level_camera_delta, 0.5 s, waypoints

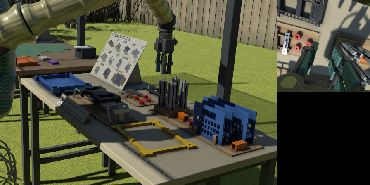R 137 380 1773, 1 100 -1, 50 -2 -86, 36. Base. Camera 562, 1 27 96, 100 -5 0

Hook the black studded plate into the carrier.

R528565654500499499500 B500500500
